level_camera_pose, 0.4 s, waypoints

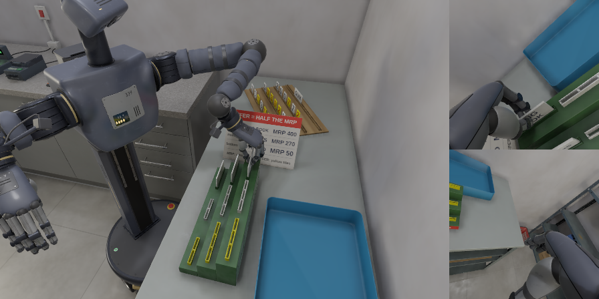R -393 486 333, 0 100 0, 61 0 -79, 96, tips 15 -12 123, 21 106 124, 4 106 125, -13 107 122, -28 104 102. L 81 632 673, 5 100 1, -96 4 29, 0, tips 16 -39 124, 24 -54 126, 7 -53 125, -10 -42 56, -22 -42 51. Base. Camera 1641, -1 66 76, 100 1 0
R402622333500600500561500421096t500500500i500500500m500500500r500500500l500500500 L520658418505600501404504529000t500500500i500500500m500500500r500500500l500500500 B500500500

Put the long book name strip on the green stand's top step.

L520659418505600501404504529003t500502500i500498500m500498500l501501501
